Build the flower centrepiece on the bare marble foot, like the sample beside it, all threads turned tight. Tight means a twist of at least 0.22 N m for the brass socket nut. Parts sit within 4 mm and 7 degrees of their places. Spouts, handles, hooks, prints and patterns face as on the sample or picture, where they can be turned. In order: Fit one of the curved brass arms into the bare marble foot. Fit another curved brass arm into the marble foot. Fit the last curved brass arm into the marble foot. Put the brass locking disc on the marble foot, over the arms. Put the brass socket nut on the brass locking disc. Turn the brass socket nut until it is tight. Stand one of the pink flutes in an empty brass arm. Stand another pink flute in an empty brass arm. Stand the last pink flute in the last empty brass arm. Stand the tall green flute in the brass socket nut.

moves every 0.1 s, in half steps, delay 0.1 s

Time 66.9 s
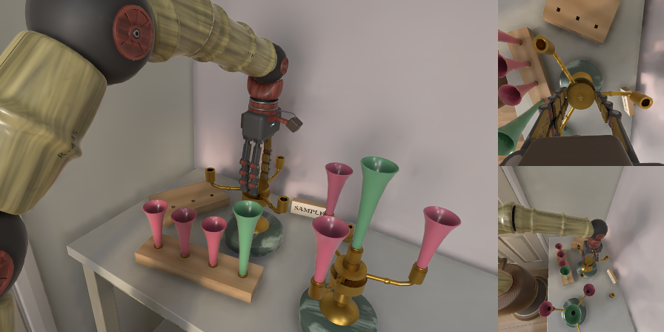C528 R511601423501600500553500585061e462510333

hold
hold
R501488497
R501474497
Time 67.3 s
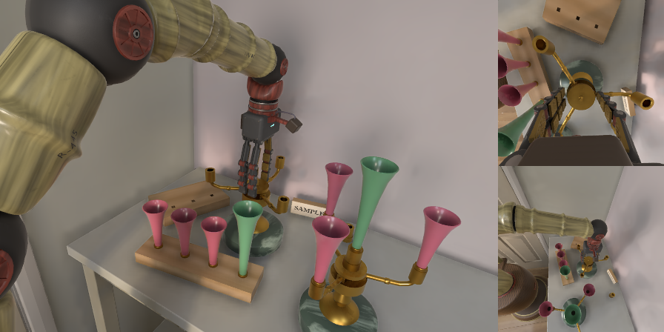C528 R511601423501600500553500585068e462510333

R501468497
R501470497
R501478497
R501488497
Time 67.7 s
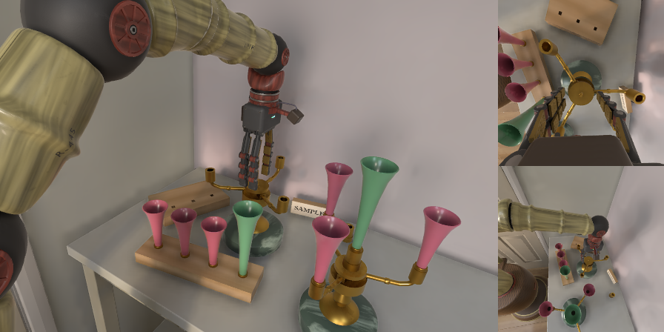C528 R511596423501600500553500585068e462509332

hold
hold
R508492497501510497477
R516486497503520495500
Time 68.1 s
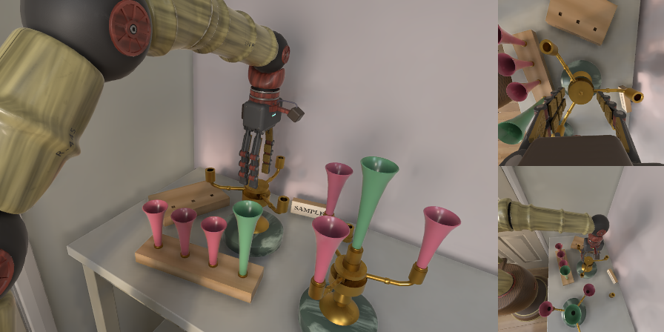C528 R511595423501600500553500585068e462509332

R527482498502530493500
R530482496502536493500
R531482498502538493500
R531480498504538492500
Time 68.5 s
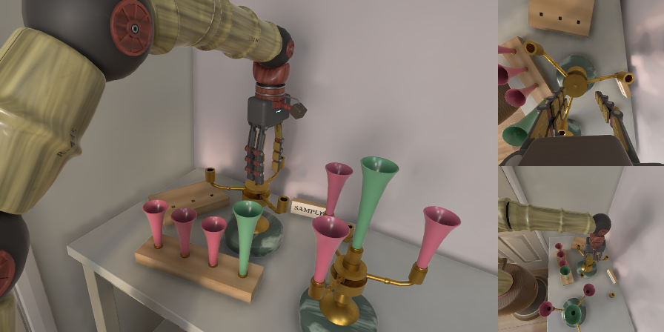C528 R517593423505600500571496570058e462509332

R531484498506538492500
R529488499506538492500
R529494499506538492500
R531498498506536492500
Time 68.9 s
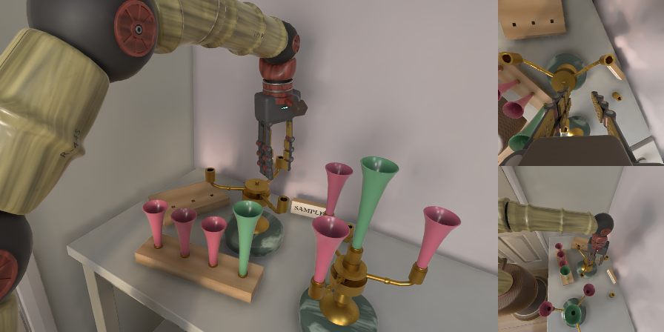C528 R523590423511599502587489547045e463509332

R528504497506536492500
R528506497506538492500
R528512497506538494500
R528516497508538493500
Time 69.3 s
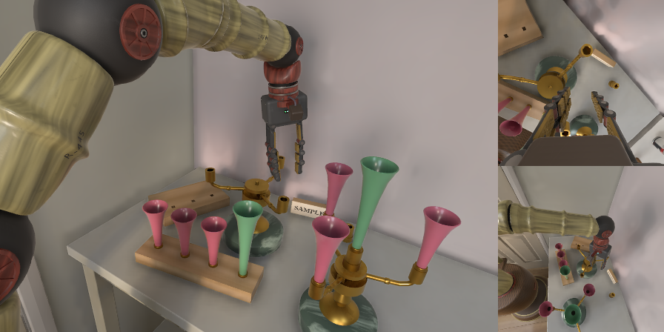C528 R529591423517598502596483521045e464510332

R528518497510536492500
R527518498510536492500
R528518497510536492500
R527518498510536492500
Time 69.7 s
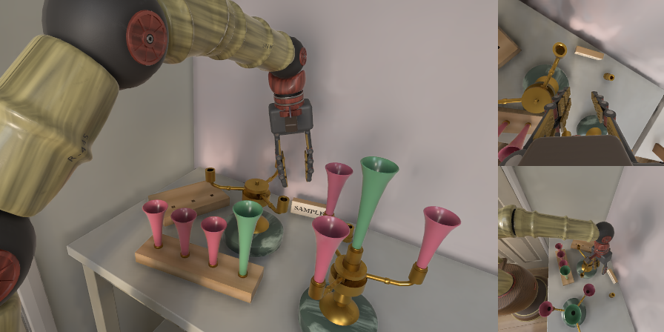C528 R536596423524597503597477490045e466511333

R527518498510538492500
R527518498510538492500
R528518497511536494500
R529518499513536494500
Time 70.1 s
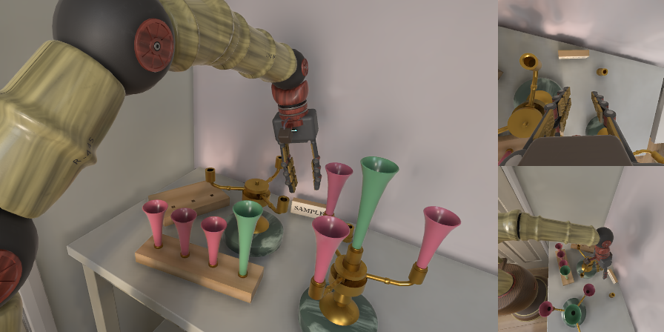C528 R541601423529596503590474465045e467513334

R528518497515536493500
R527518498515536493500
R527516498515534493500
R527516499513534494500
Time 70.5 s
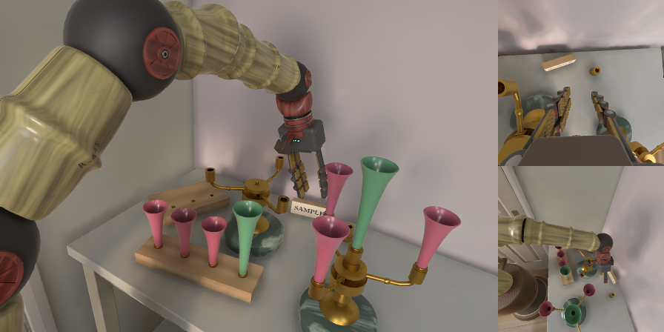C528 R547605424534594504576475440045e468514335

R527518498515536493500
R528520497515536493500
R527518498516534492500
R527516498516534492500
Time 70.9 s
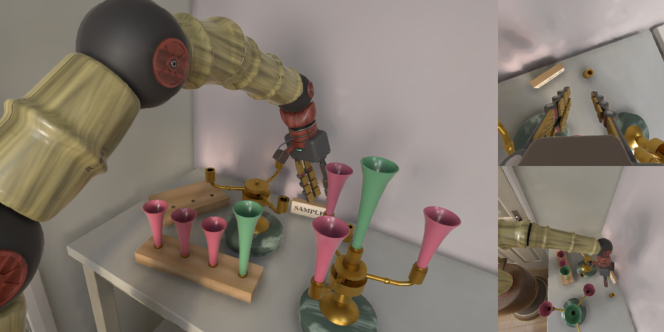C528 R553610424539592504557479420045e470517336

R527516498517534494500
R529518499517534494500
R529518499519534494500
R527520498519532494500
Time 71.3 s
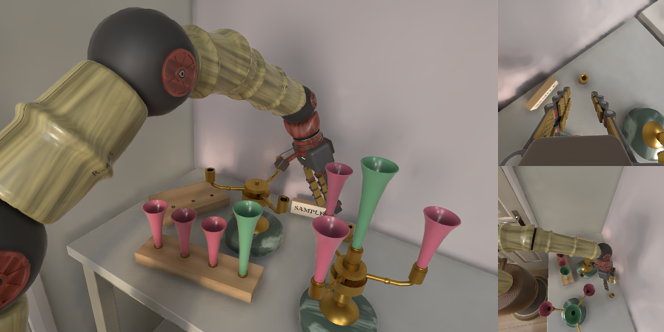C528 R559614424545589505534488407045e472519338

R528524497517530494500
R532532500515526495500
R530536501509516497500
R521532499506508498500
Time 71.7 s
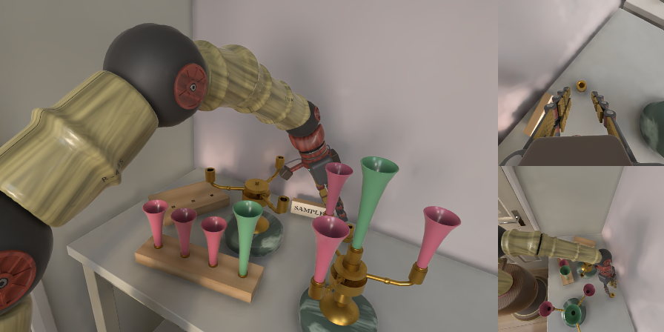C528 R566622424549587506513499401045e475524340

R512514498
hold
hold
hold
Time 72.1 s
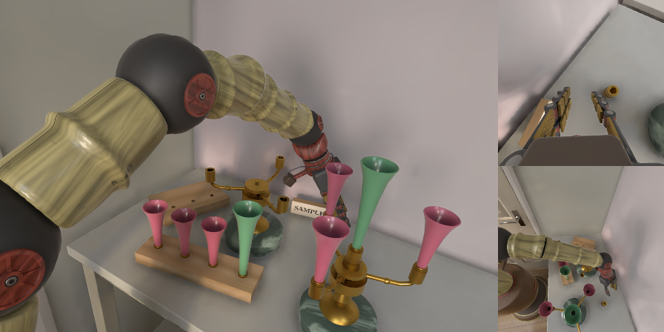C528 R568624424549587506512500401045e476525341

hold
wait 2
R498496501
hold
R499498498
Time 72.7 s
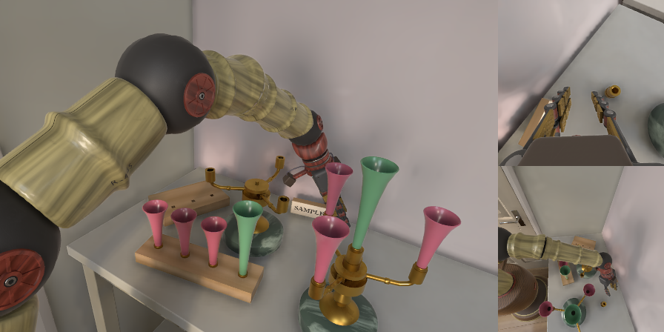C528 R567624425549587506512500401045e476525341

hold
hold
R499492492500510500500
R499490485499520503500
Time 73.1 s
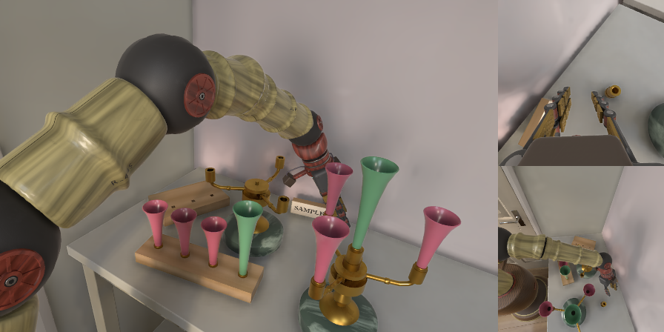C528 R567624424549587506511500401045e476525341

R498488480499528504500
R498488475501534504500
R498488475501538502500
R498488473499538503500
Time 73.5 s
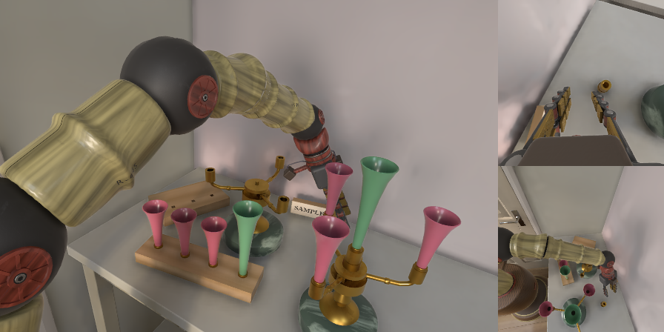C528 R567622420547588496489501401045e477526342

R498488475498538501500
R498486475498538501500
R498486475499538498500
R499488473499536496500
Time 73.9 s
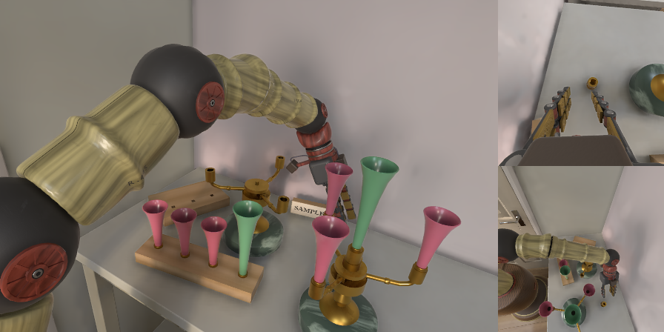C528 R567620415543588482462500407045e479528345

R503498472497534497500
R508506472497528497500
R511520477499518496500
R513524483499508498500
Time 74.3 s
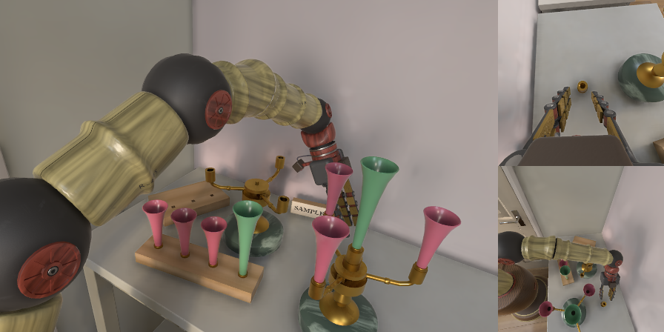C528 R568622410540587471441500419045e481532348

R509516489
hold
hold
hold
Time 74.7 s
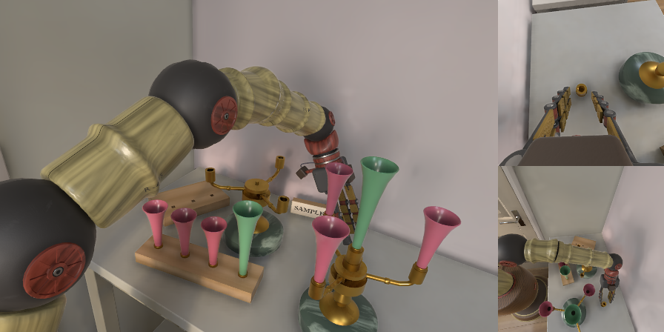C528 R570624408540587470441500420045e483533348

R504512492
R513530487
R518542484
R518540484
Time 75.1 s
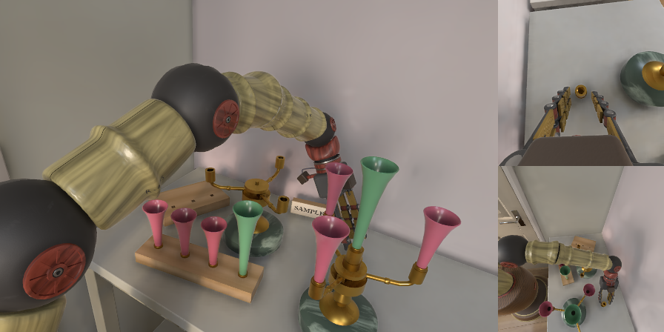C528 R571629407540587470441500420045e484534348

R516532484
R513524487
R506512492
hold
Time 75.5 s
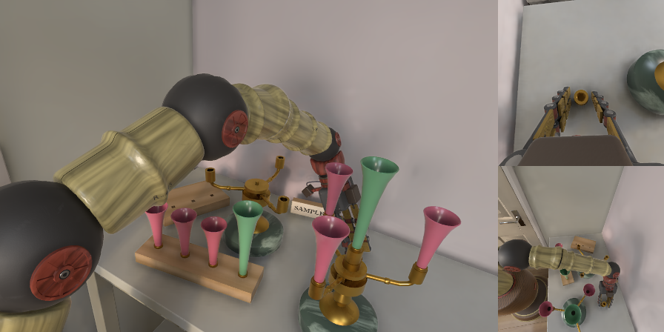C528 R575636404540587470441500420045e486537348

hold
hold
hold
R499498498499500498481
hold
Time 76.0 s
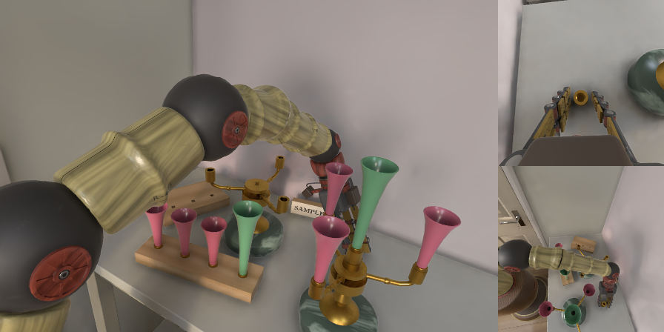C528 R575636404540587470441500419045e486537348

hold
hold
R499496498
hold
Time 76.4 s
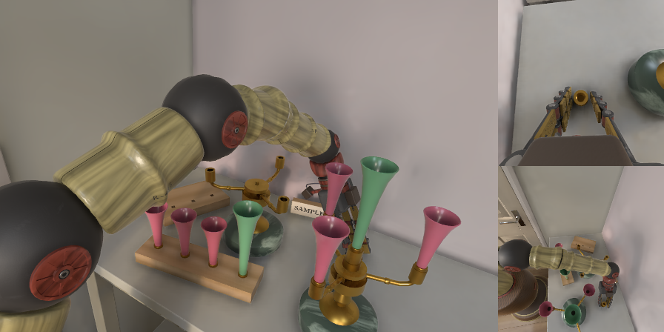C528 R575636404541586470441500419037e486537348

hold
hold
R499496498500500500493
R499496498500500500504e501520502
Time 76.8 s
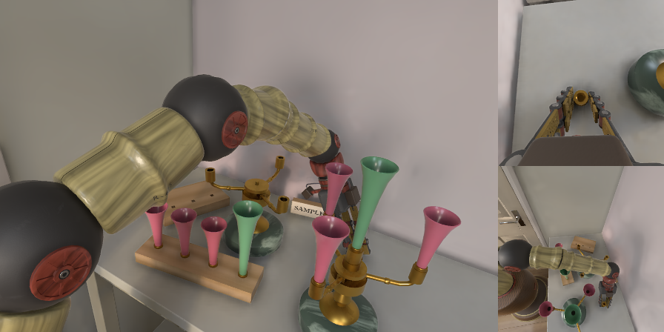C528 R575636404541586470441500419032e486537348

hold
hold
hold
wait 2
R497472499
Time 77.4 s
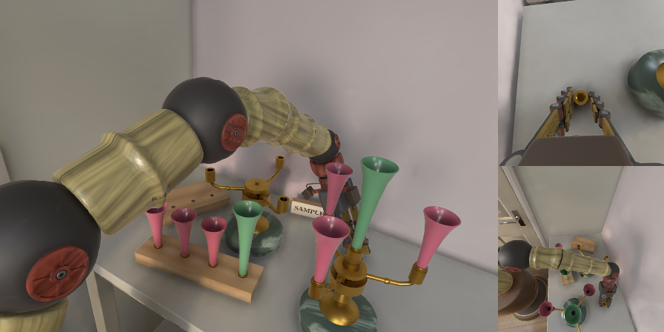C528 R575636404541586470441500419032e486538348

R494446500
R473422507
R446416514
R423420521500500500500
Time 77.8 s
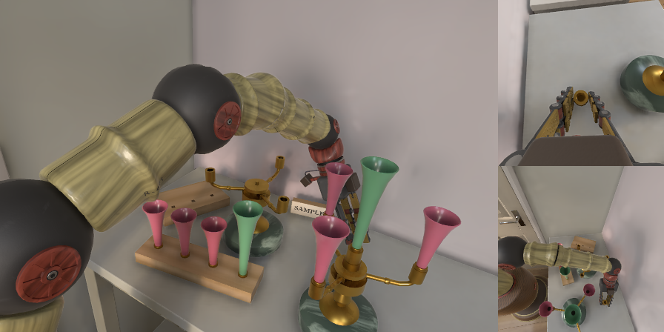C528 R569623406541586471441500419032e481531346

R411430525
R407436524
R407436524
R407436524500498500500
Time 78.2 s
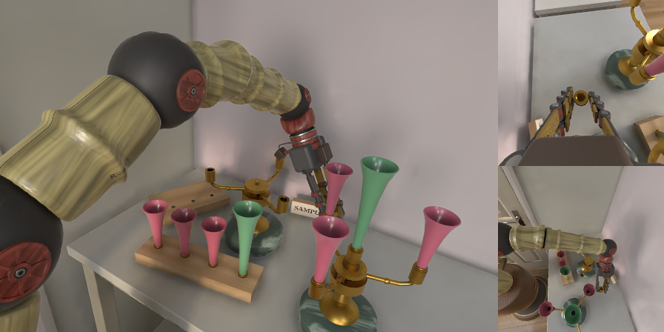C528 R553611411541586471441501419032e473525344

R407436524
R408434526
R408434526
R409438526499500503500
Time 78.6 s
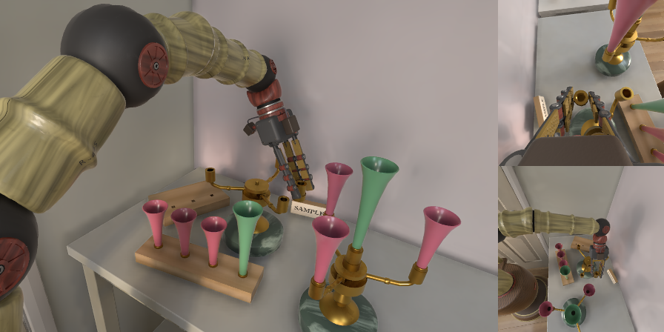C528 R533598417542586472442501418032e463519342

R409440524e468498513
R415454522e471502514
R424478519e474506517
R453506511e485510518
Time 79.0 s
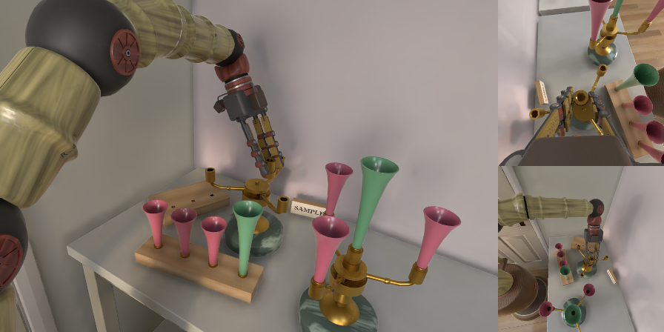C528 R513587422542586471442501418032e454516343

R482526504
R499522498
R503506497500498500500
hold
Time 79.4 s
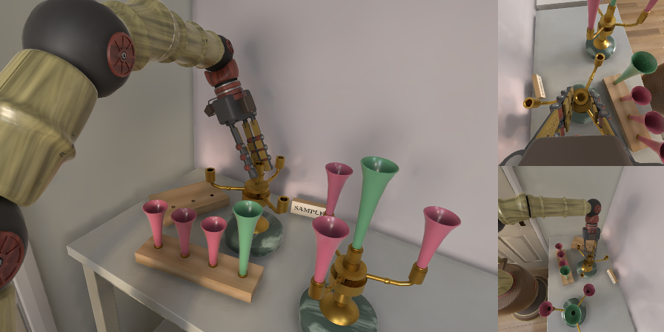C528 R511592423541586471442500418032e453518344

hold
hold
R501502497
R501506497
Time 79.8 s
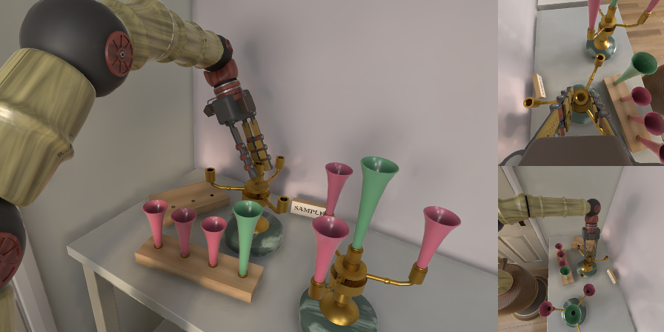C528 R510592423542586471443500418032e453517343

R501508497
R499506498
R499506496
R501504496
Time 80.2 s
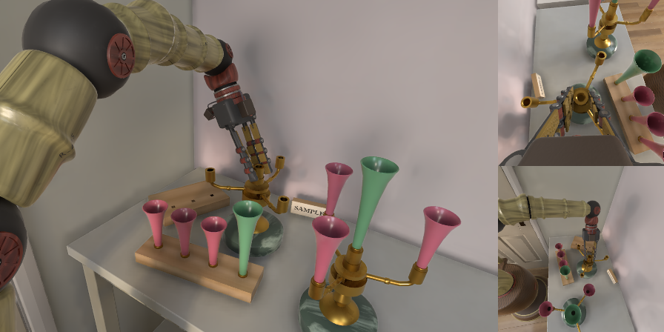C528 R510594424542586471443500418032e453518344

R501502496
hold
R501496496
hold
hold
hold
hold
hold
R501496496500500500513
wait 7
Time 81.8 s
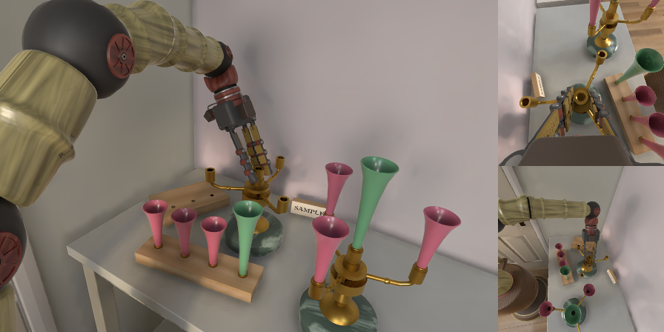C528 R511595424542586471443500418032e453518344

hold
hold
hold
hold
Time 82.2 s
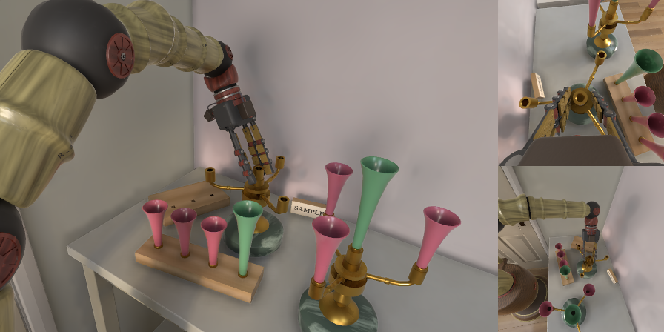C528 R511595423542586471443500418045e453518344

R499494498504500505500
R501490497508500512500
R504488494515500520500
R504494494520502527500
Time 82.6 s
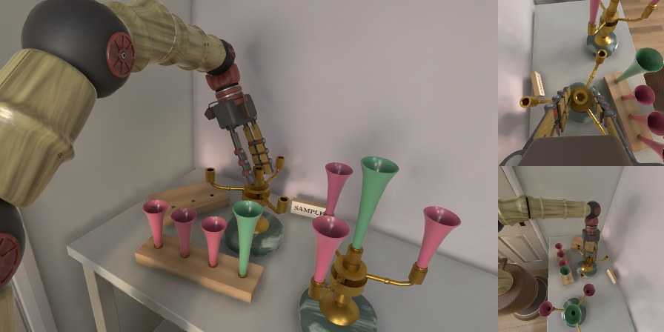C528 R511594423538588473443500418045e454517343

R504498494521502531500
R503500497521500533500
R504500499523500530500
R503498497520500529500
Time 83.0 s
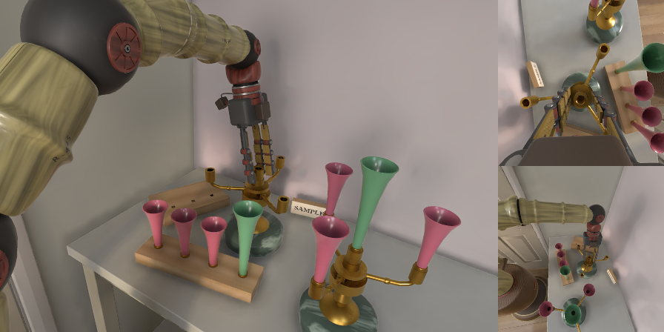C528 R511595423518597487443500418045e458514336

R501504496516500524500
R501510497512500517500
R501510497508500510500
hold
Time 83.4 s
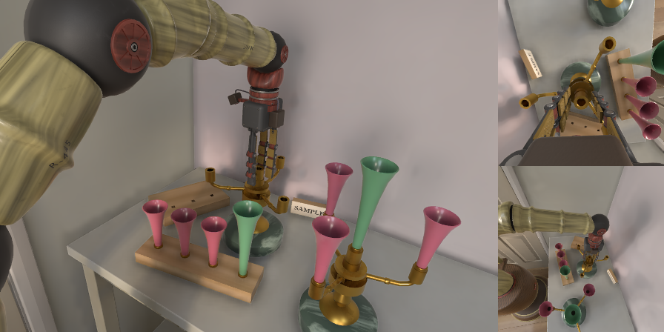C528 R512596423501600499443500418045e462513332

hold
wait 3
R501498496
hold
hold
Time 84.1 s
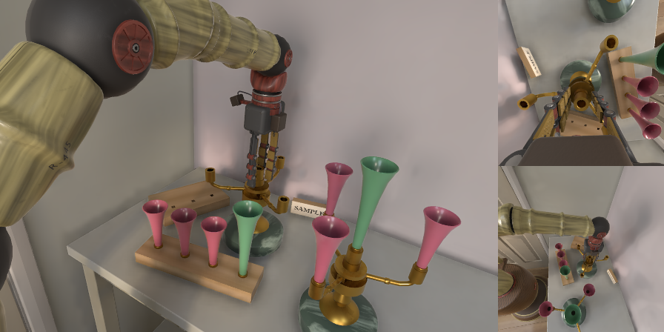C528 R512597423500600500443500418045e462513332

hold
R501498497500500500495
hold
hold
hold
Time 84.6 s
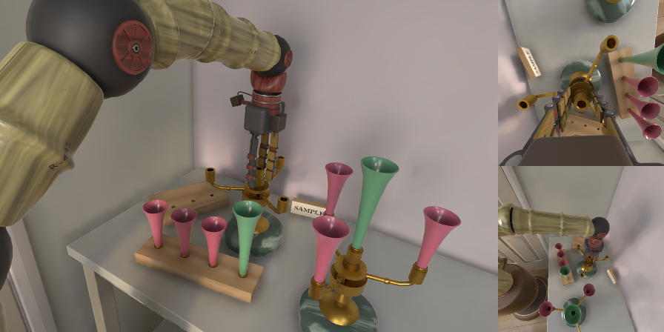C528 R512597423500600500443500418045e462513332

hold
hold
R501496496500478500500
R501496496500436500500
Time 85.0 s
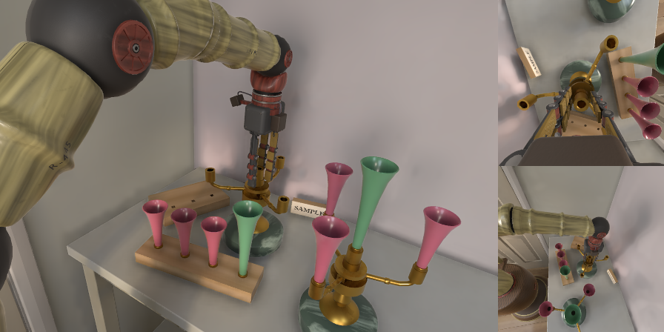C528 R512597423500600500444500417040e462513332

R499496498500406500500
R499496498503396501500
R501496497503396501500
R503496495500394500500
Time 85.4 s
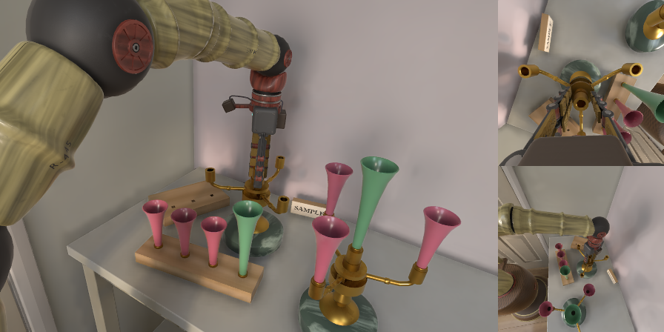C528 R512597423499600500517500401040e462513332

R501498497500394500500
R499498498500394500500
R501496497500396500500
R501496496501396502500
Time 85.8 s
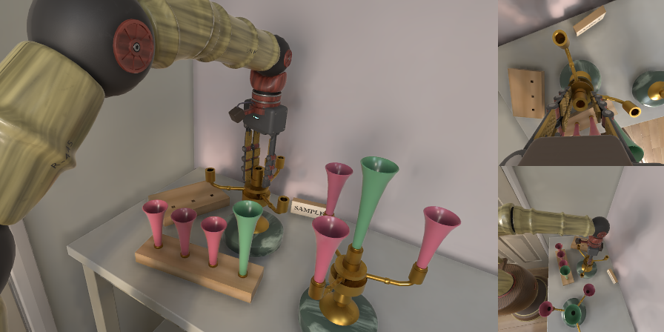C528 R512597423500600499581499441040e462513332

R501496496501394502500
R501498497503394501500
R499498498502396499500
R499498498500396500500
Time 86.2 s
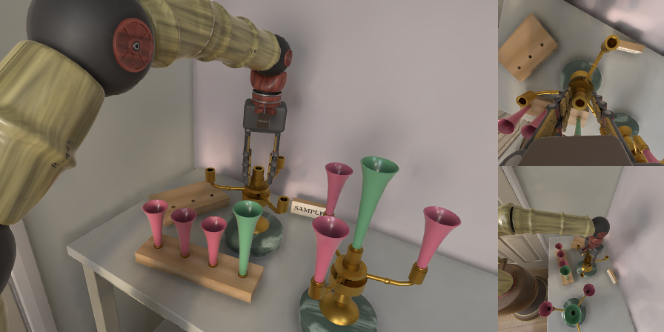C528 R512597423500600500599500514040e462513332

R499496498500394500500
R501496497503394501500
R501496496503394501500
R501496496500396500500
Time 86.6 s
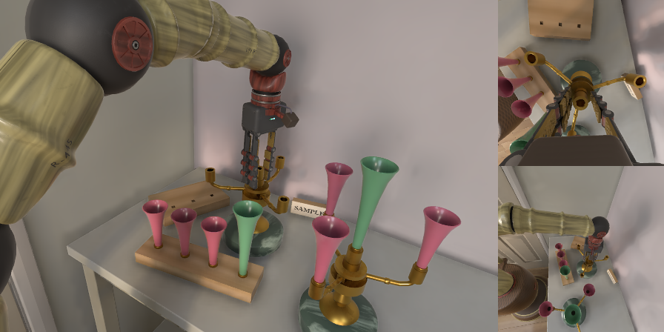C528 R512597423500600500568500573040e462513332

R501496497500396500500
R501498497500394500500
R501496497503394501500
R499496498503396501500
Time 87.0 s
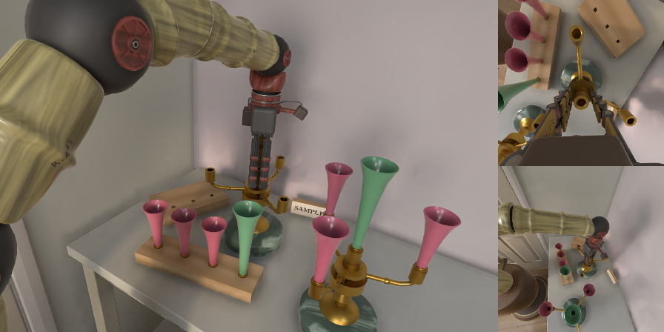C528 R512597423501600499498501600040e462512332

R501496497502396499500
R501498496500394500500e504512507
R499496496500418500500
R499496498500458500500
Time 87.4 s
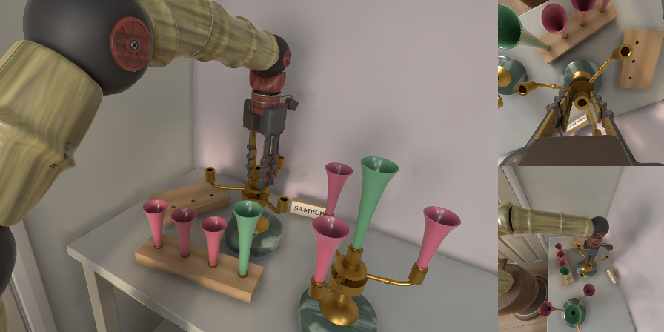C528 R512597423500600500427500568040e462513332

R501494497
hold
hold
R501496497501502502484
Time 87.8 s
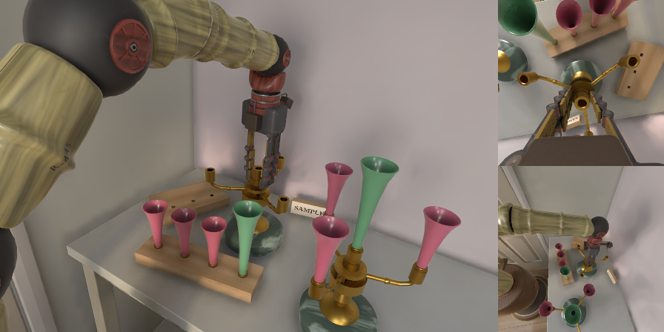C528 R512597423501600500423500564040e462513332

hold
R501496497500500500500
hold
hold
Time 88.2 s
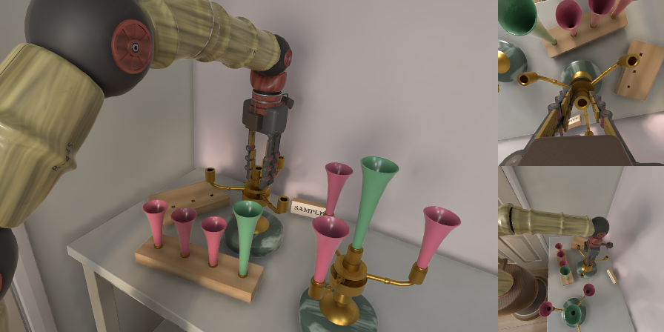C528 R512597423500600500423500564034e462513332

hold
hold
hold
R503498495500526500504
